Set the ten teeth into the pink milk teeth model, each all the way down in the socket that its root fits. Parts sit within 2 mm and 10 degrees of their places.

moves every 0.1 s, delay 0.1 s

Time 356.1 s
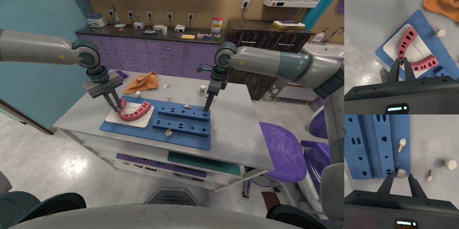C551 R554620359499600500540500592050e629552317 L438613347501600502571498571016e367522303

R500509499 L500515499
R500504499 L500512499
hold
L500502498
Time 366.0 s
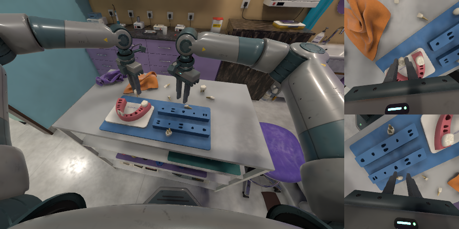C551 R523610363500600500443500582033e602548331 L458606371500600502579501439025e388525322

R566518542500547500500 L516481439498493500500e494480488
R566518542501547500500 L512493455498495500500e498489494
R565517542501547499500 L508503471498497500500
R560516539501544499500e518505491 L505507485
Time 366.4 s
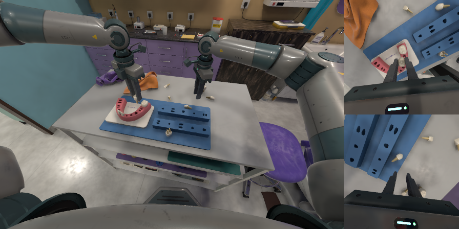C551 R546616378500600500497500600033e614552326 L462602354500600501583501444025e386520319

R553514534500538499500e514505492
R540510526501529500500
R527506517501520500500 L500499498
R515503509
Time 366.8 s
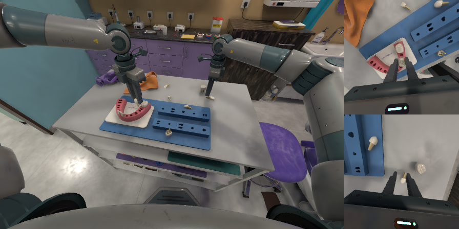C551 R562621388499600499536501593033e618554324 L463604353500600500583500445025e386520319

R506500503501505499500
hold
R500499499
hold
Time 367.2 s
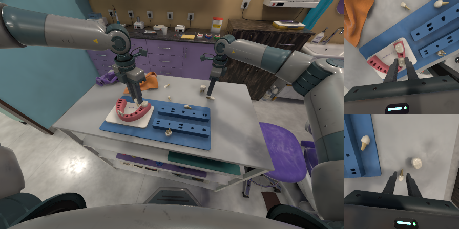C551 R564622389500600500540500592033e618554324 L463604353500600500583500445025e386520319

hold
R500499499
R499499499
L499500499
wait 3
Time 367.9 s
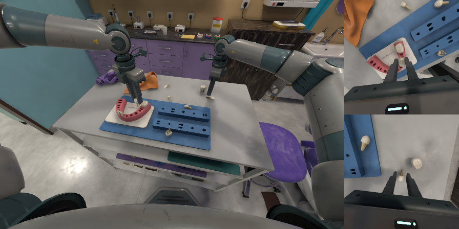C551 R563622389500600500540500592033e618554324 L463604353500600500583500445025e386520319

R500508500500502500500 L501509499500501500500
R500516501500504500500 L501518499499503499500
R500522501 L501525499
R500522500 L501524500
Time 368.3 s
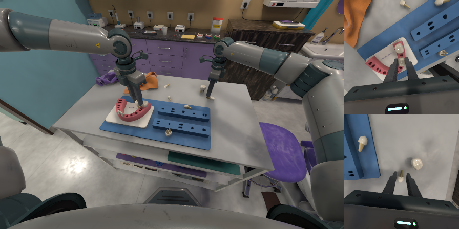C551 R563626390500600500543500590033e618557324 L463609353500600499582499443025e386524321

R500519499 L500522499
R500515498 L500519499
R500509498 L500516498
R500504499 L500512499
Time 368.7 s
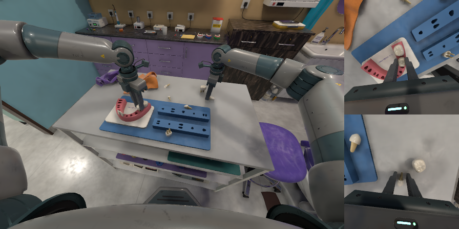C551 R563632390500600500543500590033e617560324 L463617353501600499582499442025e386528322

hold
hold
hold
R500499499500500500467 L500500499500500500515
L500500499499500500509
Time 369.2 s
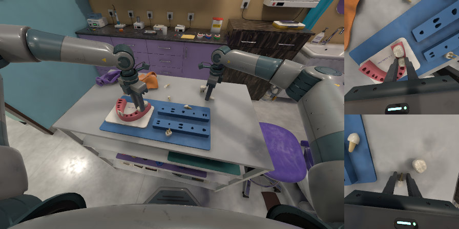C551 R563633390500600500543500590033e617560324 L463618353501600499582498442025e386529322

L500500499
hold
R500497498500501501500 L500497499
R497487497500503501500 L500487499
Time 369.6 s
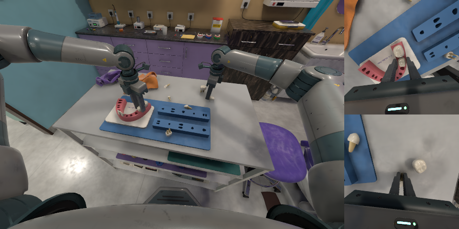C551 R563633390500600500543500590011e617560324 L463619353501600498582498442034e386529323

R493476495499509502500 L502473499501499499500e501486495
R480466489496523505500 L511459500503490494500e496480490
R467463481492538509500 L522451501505479488500
R456464476489550511500 L536450503506465479500
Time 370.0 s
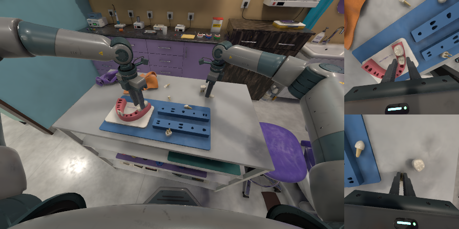C551 R559624388496600498558505581011e617556324 L465609353505600500585496448034e384523319

R451468474485555511500 L546454505506455471500
R450471474482555510500e491494505 L551458506503452466500e482499484
R451473474480554509500 L552462506499453463500e484503487
R451473474478554507500 L551467506495458463500e488507492
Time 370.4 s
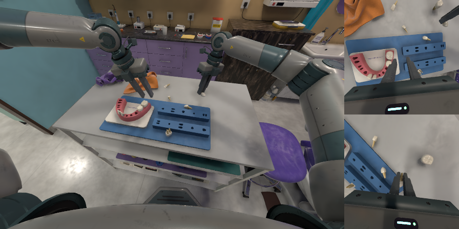C551 R542613379478597489593524527011e615554325 L481593355534593516594467495034e378521313

R450474473475554506500 L550472507493462464500
R449473473471554505500 L543483507493472471500
R450473474469553504500 L534493506495482479500
R453473475469549502500 L521500504497491488500
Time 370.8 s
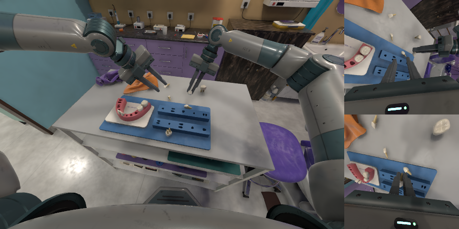C551 R525604370461590480586527457011e613552327 L497584358557576530568436535034e378523314

R457476477470543501500
R467480481475533501500 L504500499
R477486486481524501500
R487492492489514500500
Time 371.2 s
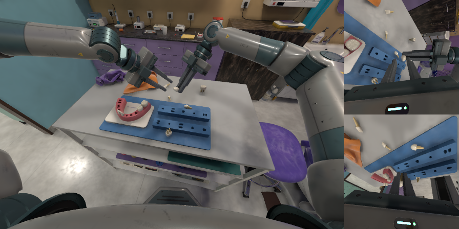C551 R510596363448581473553506416011e611550327 L501585359561573531561432540034e378525315

R494496496495506500500
hold
hold
hold
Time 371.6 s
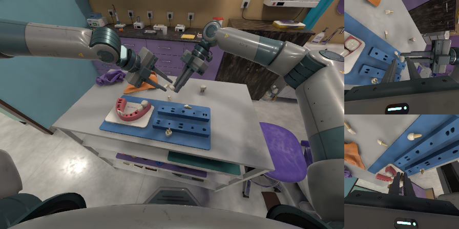C551 R508595362446579472546500411011e611550328 L501585359561573531561431540034e378525315

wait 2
L505503502496497500500
L510506504492495500500
L513510505492496500500
L513511505e515502513
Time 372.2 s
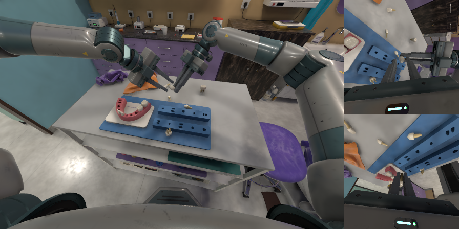C551 R508595362446579472546500411011e611550328 L503587360560575529559434547034e382525318

L510511503e512503510
R500499498 L507508502
L504505500
L503502500500500500466
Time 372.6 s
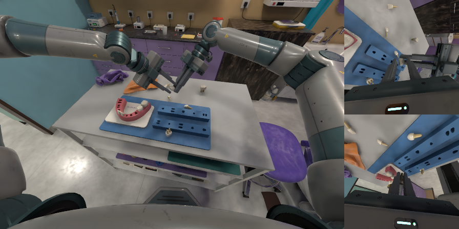C551 R508595362446579472546500411011e611550328 L506591361560575528559435548034e385526320

hold
hold
L501499499
R499499498500500500516
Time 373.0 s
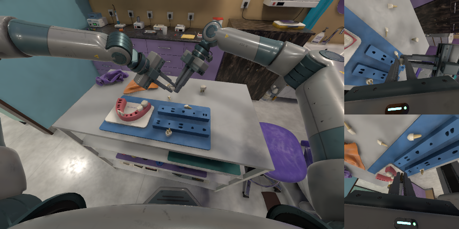C551 R508595362446579472546500411011e611550328 L506591361560575528559435548020e385526321

hold
hold
hold
R501498499 L499498499
R507492501502498500500 L492492496
